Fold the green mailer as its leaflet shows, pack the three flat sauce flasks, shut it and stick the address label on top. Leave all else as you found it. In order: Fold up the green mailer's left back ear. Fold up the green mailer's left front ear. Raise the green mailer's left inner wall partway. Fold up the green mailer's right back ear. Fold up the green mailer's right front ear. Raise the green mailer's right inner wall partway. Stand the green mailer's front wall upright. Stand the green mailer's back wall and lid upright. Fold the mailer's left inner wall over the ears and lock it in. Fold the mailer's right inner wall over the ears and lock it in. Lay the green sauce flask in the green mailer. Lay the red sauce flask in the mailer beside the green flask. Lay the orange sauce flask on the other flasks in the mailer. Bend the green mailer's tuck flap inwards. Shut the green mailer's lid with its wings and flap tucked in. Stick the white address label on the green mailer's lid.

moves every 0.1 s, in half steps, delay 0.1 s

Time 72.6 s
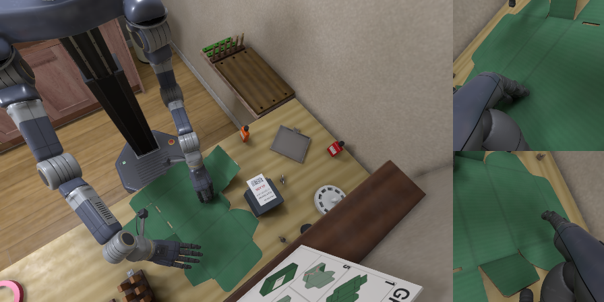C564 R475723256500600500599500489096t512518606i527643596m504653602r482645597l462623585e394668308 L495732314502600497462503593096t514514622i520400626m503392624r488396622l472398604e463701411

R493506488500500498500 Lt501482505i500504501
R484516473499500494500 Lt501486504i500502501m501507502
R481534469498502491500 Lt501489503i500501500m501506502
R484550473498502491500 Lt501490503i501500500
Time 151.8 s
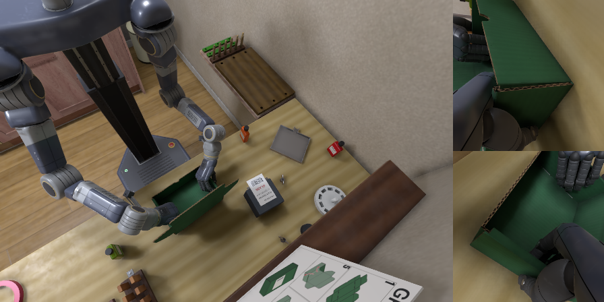C564 R465728283486597481578522558004t515539622i519558624m504559623r487559620l473558609e385685305 L510730317544578456576494565006t512463623i521443624m504442625r488442621l472443609e462701412

R498498500
R498498500
R496498499
R497498497
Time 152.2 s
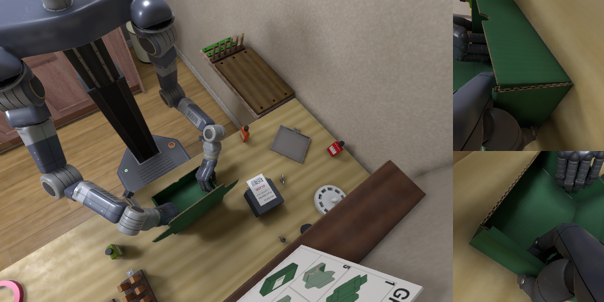C564 R465728282487597481578522558004t516539622i521558625m505559623r487559620l473558609e385685305 L510730317544578456576495565006t512462623i521443624m504441625r488442621l472443609e462701412

R497498497
R495498497
Rt503532482m500490495 L496510501
R495500497 L496510501502502500500
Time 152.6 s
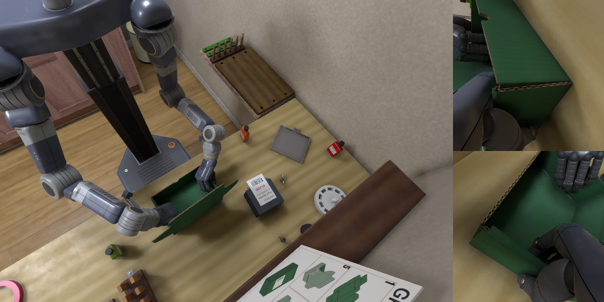C564 R464727282487597481578522558004t516539622i521558625m505559623r487559620l473558609e385685305 L509730317544578456576495565006t512462623i521442625m504441625r488441621l472443609e462701412

R495500497500500502500
R495500497
Rt503531483i498477489m500489494r501496499
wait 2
R494502499492500490500t502525488i498482492m500491495r500497499
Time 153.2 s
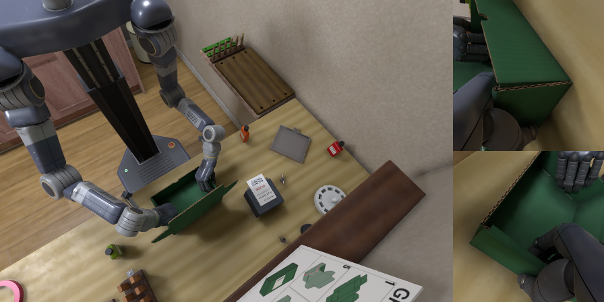C564 R464727282486597481578522559004t516539622i522558625m504559623r488558621l473558609e385685305 L509730317544578456576494565006t512462623i521442625m504441625r488441621l472443609e462701412

R494502501484498480500t501518493i498486495m500493497r500498499 Lt505487496m500503499
R493502502481498477500t500513495i499488496m500494497
R494504501479498476500t500510496i500490496r500498499
R494504501479498476500t500508498i500491497m501494497r500499500
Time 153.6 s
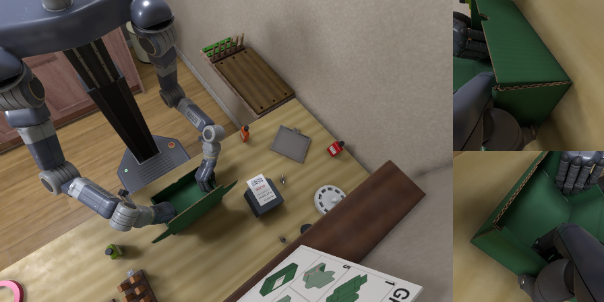C564 R463728282500596471580517558005t515539622i521559625m504559624r488559621l473558609e378691314 L509730317544578456576494565006t512462623i521442625m504441625r488441621l472443609e462701412

R494504501479498474500t500507498i499492497m501495497
R496506501479498474500t501506498i499491497
R496506501479496476500t501506498i499492497r500498499
R496506499481496477500
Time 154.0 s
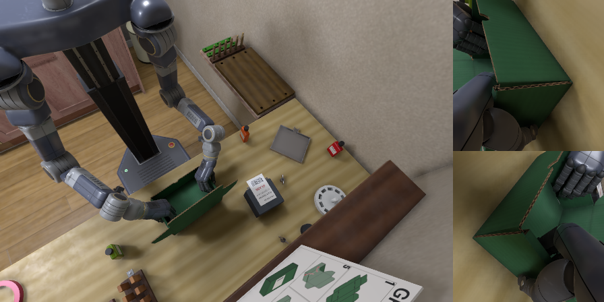C564 R463728282518589458581510557005t514538623i521558625m504559623r488559621l473558609e372697327 L509730317544578456576494565006t512462623i521442625m503441625r488441621l472443609e463701412

R496508499481498477500t501506498i500494498m500497498r500499500
R496512499484500482500
R497516497490500491500t502506499
R499520498495500497500
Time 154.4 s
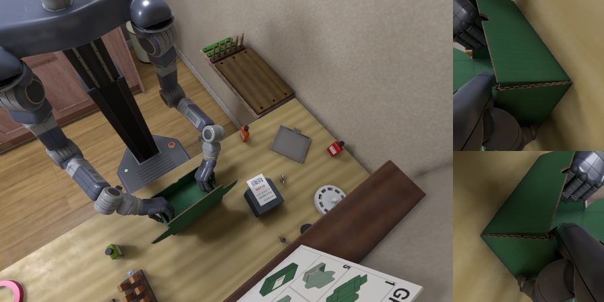C564 R463729282532580449581505558005t513537623i521557624m504558623r487559621l473558609e371700339 L509730317544578456576494565006t512462623i521442625m503441625r488441621l472443609e463701412

R499522498i500495499
R497524497t503506498i500496499m500498499
R497524497
Rt503509497m500501502r500499500
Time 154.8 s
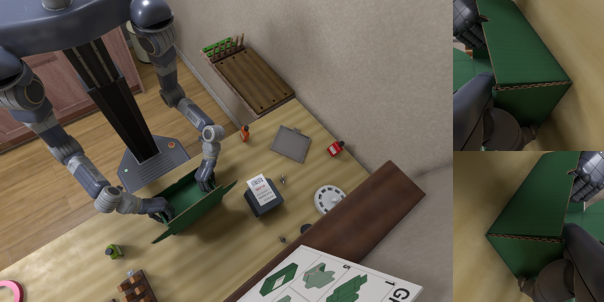C564 R464730282533578447582505558005t513537623i521557624m504558622r487558621l473558609e371700340 L509730317544578456576494565006t512461623i521442625m503441625r488441621l472442609e463701412

hold
R499516498
R499510498
R499508498i499494499m500498500l500499500
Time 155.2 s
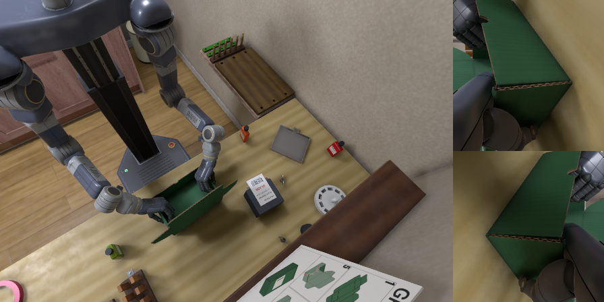C564 R463730282532579447582505557006t513538623i521557624m504559624r487558622l473558609e371700340 L509730317544578456576494565006t512461623i521442625m503441625r488441621l472442609e463701412

hold
hold
hold
R500500500 L500500500500500500500
Lt506487496m501503499
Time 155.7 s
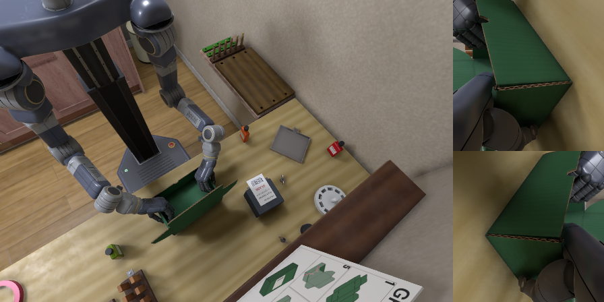C564 R463730282532579447582505558005t513537623i520557625m504559624r487558622l473557609e371700340 L509730317544578456576494565006t512461623i521442625m503441625r488441621l472442609e463701412

Rt503511497i500493498m500498499r500498499l500498500
hold
hold
R500498502 L500498502500500500500
hold
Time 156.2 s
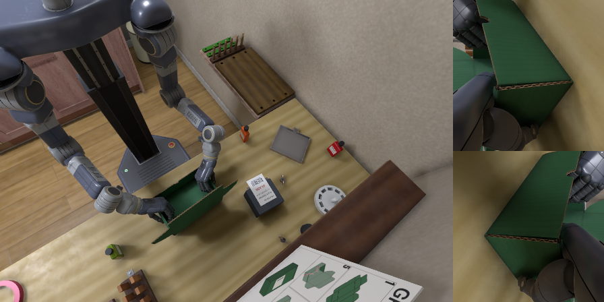C564 R464729282532579447581505558005t513537623i521557625m504558624r487558621l473556609e371700340 L509729316544578456576494565006t513461623i521441625m504441625r488441621l472442609e463701412

hold
R498500501
Rt501509497i500494498r500499500l500499500 Lt503491497m500503499
Rt500503499i500498499m500499500r500499500l500499500 Lt501497499i500502500m500501500r500501500
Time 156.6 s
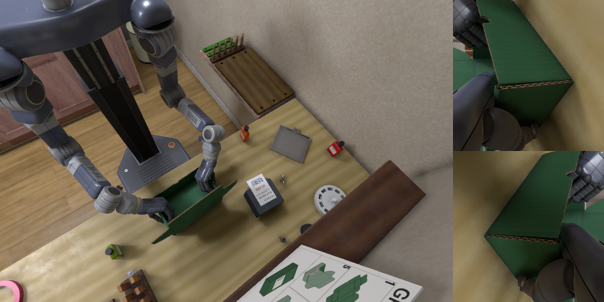C564 R464729282532579448581505558006t513537623i521557625m504559625r487558622l473556609e371700340 L509729316544578456576494565007t513462624i521441625m504440626r488441622l472442609e463701412

Rt500499500i500501500m500501500r500501500l500501500 Lt500501500i500499500m500499500r500499500l500499500
Rt500498500i500502500m500502500r500502500l500502500 Lt500502500i500498500m500498500r500498500l500498500
Rt500497500i500503500m500504500r500504500l500503500 Lt500503500i500496500m500496500r500496500l500497500
Rt500496500i500504500m500505500r500505500l500505500 Lt500504500i500496500m500495500r500495500l500495500
Rt501491500i500511500m500508500r500510500l500510500 Lt501511501i500491500m500492500r500491500l499488500
Rt502491500i500509500 L498500501i500493500l500490500
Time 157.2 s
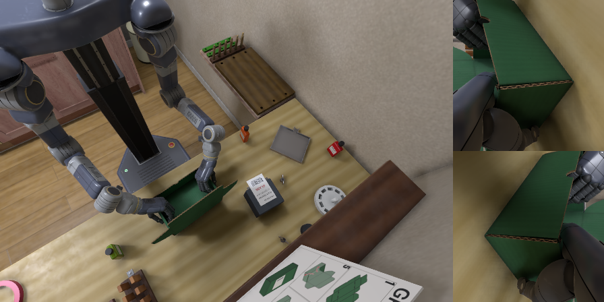C564 R463729282532579447582505558015t513533623i521562625m504563625r487563622l473561609e371700340 L509729316544578456576494565015t513466624i521436625m504436626r488436622l473438609e463701412

Rt502493501i500506500m500505501l500509500 Lt502508500i500496500l500492500
Lt501504500
Ll500499500
hold
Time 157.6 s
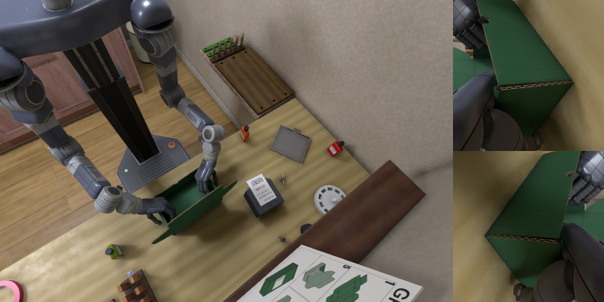C564 R463729282532579447582505558030t515524624i521569625m504569625r487570622l473571609e371700340 L509729316544578456576494565030t515475624i521431625m504430626r488430622l473428609e463701412

hold
R497496503 L497498505
R495492505 L494494509500502502500
R493478511 L489478510
R492462517 L487460511
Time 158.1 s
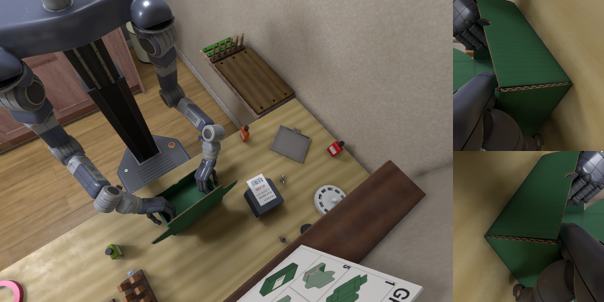C564 R463728283532579447582505558030t515524624i521569625m504569625r487570622l473571609e371700341 L508728317543579456576494564031t515476624i521431625m504430626r488430622l473428609e462701413

R491442518 L485442511
R489428518 L485428513
R490414516 L486414513
R490408516 L486408513
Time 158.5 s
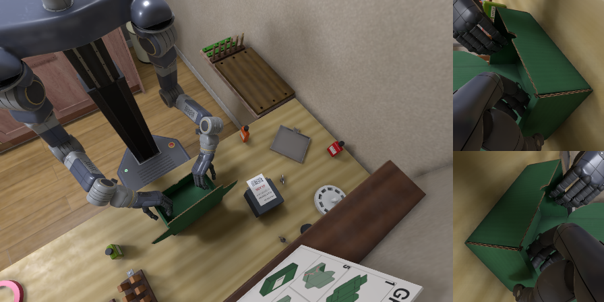C564 R461715287532579447581505558030t515524624i521569625m504569625r487570622l473571609e371700339 L505715320543579455577495564031t515476624i521431625m504430626r488430622l473428609e463701412

R492422515 L489424510
R493446511 L492448508
R497472505 L495472505
hold
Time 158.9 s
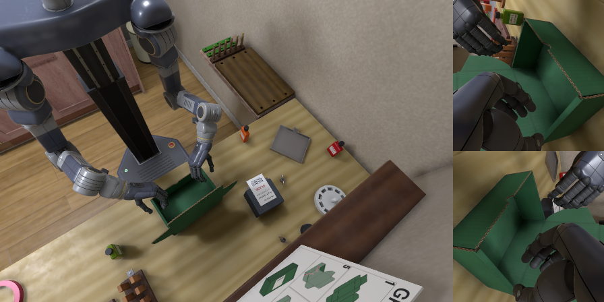C564 R460700289532579447582505558030t515524624i521569625m504569625r487570622l473571609e371699333 L503700322543578455576494564031t515476624i521431625m504430626r488430622l473428609e468700409

hold
L500500502
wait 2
R498500501 L500500502
R496500501 L501500504
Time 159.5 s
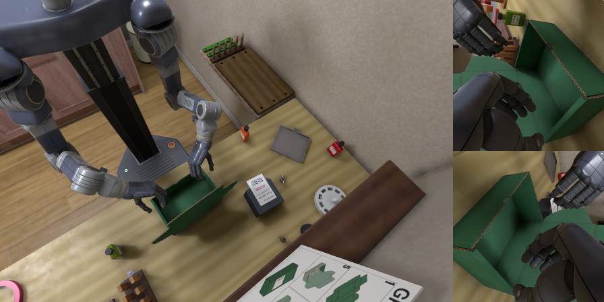C564 R460700289532579447581505558030t515524624i521569625m504569625r487570622l473571609e371699333 L503700322543579455577495564031t515476624i521431625m504430626r488430622l473428609e468700409

hold
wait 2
Rt500499500i500502501
Rt500491501i501511502m500506501r501495498l500499500
Rt500479502i501520502m501518502r502479485l503486495
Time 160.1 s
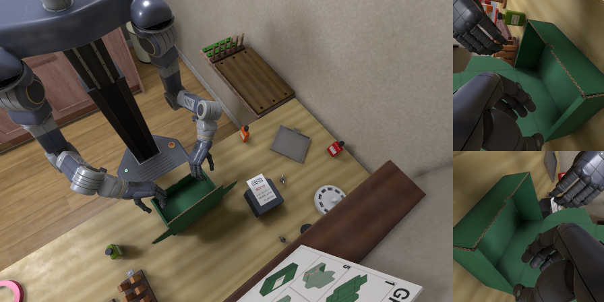C564 R459700289532579447581505558034t515522625i521573626m504570626r487569621l473571609e371699333 L504700322543579456576495564031t515476624i521431625m504430626r488430622l473428609e468700409

Rt500469500i502529499m502529501r502472467l506472481
Rt500472497i502526497m502530499r502477453l506470463
Rr501492464l501483460
Rr501498482l501495473
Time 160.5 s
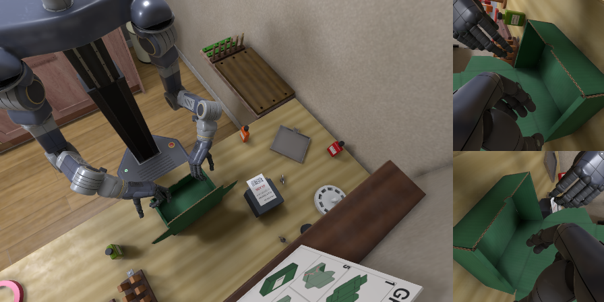C564 R459700289532579447581505558096t515490624i523605625m506603626r490540574l478538574e371699333 L504700322543579455576495564031t515476624i521431625m504430626r488430622l473428609e468700409

hold
Rr500500495l501500495
R493500496506504499500t500509501i500492501m500492499l501501496
R483500486515514497500i500488501m500489499
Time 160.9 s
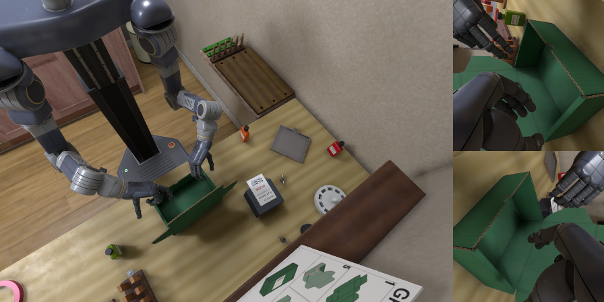C564 R459700289531580448582504557096t515490623i524604625m506604626r490540567l479539561e371699333 L504700322543579455576495564031t515476624i521431625m504430626r488430622l473428609e468700409

R468500470528524495500t500508501i500488501m500489500
R455502456541534492500t500506500i500496500
R447502446550542490500t500505501i500499500
R445504445552544490500t501516501i500494501m500493500r500500498l500500498
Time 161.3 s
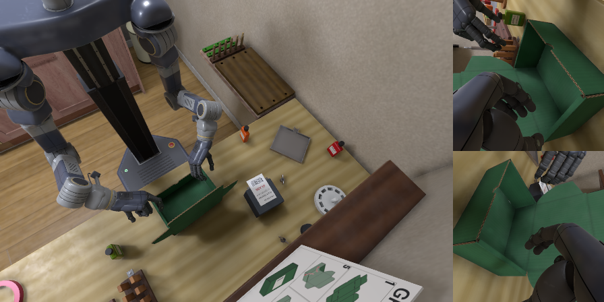C564 R450701280526590466593486534078t515500624i523593626m506593625r490540566l479539559e370699332 L504700322543579455576495564031t515476624i521431625m504430626r488430622l473428609e468700409

R445504445550542490500t500505501i500499500m500498500r500501500l500499500
R443504445550542490500t500512500i500495500m500494499r500500498l500500499
R443504445552542490500t500493499i500502499m500503500r500500501l500500501
R443506445551542492500e486492474
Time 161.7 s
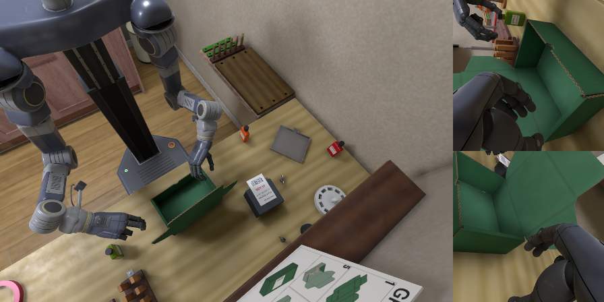C564 R438702269527596495596472494064t515510625i523589626m506588625r490540565l479539558e369698329 L504700322543579455576495564031t515476624i521431625m504430626r488430622l473428609e468700409

R443508445549542491500e483490475
R443508445550544490500
R443506447550544490500t500499500
R443508447549542491500
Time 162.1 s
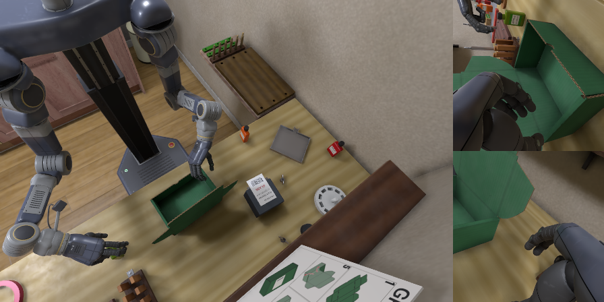C564 R426704258538590522585476453075t515501624i524592625m506592625r490540566l479539559e366696324 L503700322543579455576495564031t515476624i521431625m504430626r488430622l473428609e468700409

R443508447549542491500
R441508446552542490500
R447508454546538491500
R461506468532528494500
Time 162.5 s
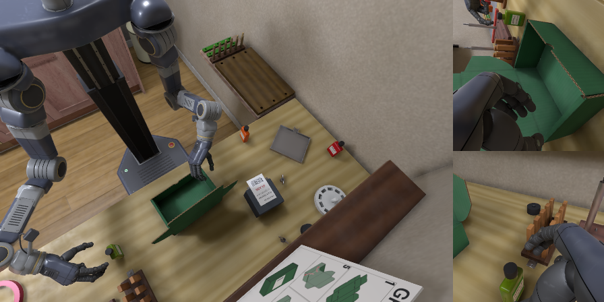C564 R414705247553575539565494424076t515501624i523592625m506592625r490540566l479539559e364693318 L503700322543579456576494564031t515476624i521431625m504430626r488430622l473428609e468700409

R478502482519518497500 L500498502
R491500494508508500500
hold
hold
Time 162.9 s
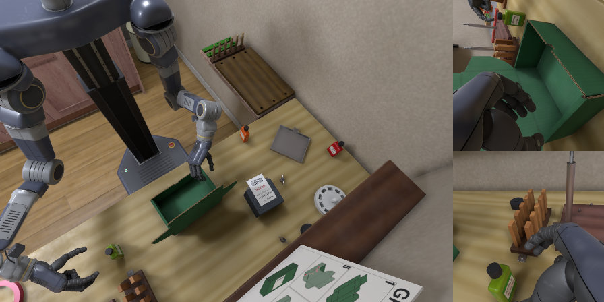C564 R411706244558570542558500419076t515501624i523592625m506592625r490540566l479539559e363692317 L503700322543579456576494564031t515476624i521431625m504430626r488430622l473428609e468700409

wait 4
R501498504
hold
hold
hold
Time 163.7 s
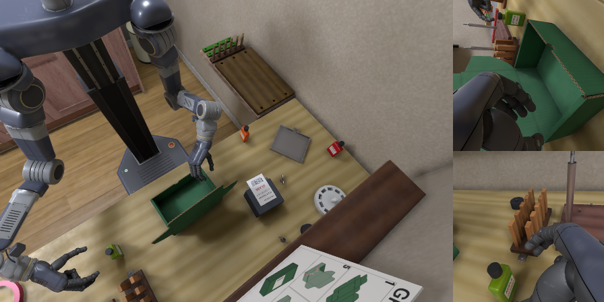C564 R412706244558570541558500419076t515501624i523592625m506592625r490540566l479539559e363692317 L503700322543579456576494564031t515476624i521431625m504430626r488430622l473428609e468700409

R507506504500496500500
R515516508500494500500
R523528514500490500500
R530536520500486500500
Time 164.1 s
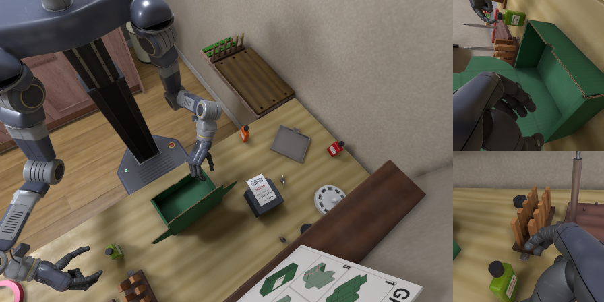C564 R414709245556570544562500422076t515501624i523592625m506592625r490540566l479539559e364692317 L503700322543579456576494564031t515476624i521431625m504430626r488430622l473428609e468700409

R532536522500490500500
R528532521500496500500
R523530522
R520528521
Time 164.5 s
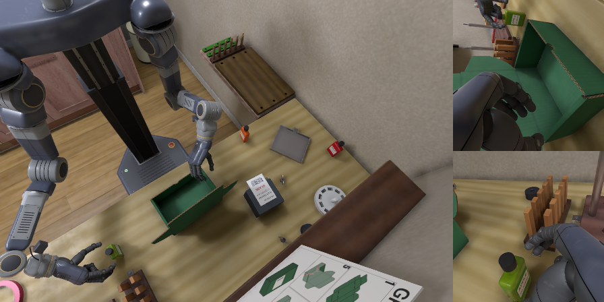C564 R420717250553570547566500425076t515501624i523592625m506592625r490540566l479539559e366694320 L503700322543579456576494564031t515476624i521431625m504430626r488430622l473428609e468700409

R516520518498500500500
R511512513
R506506508
R501502502
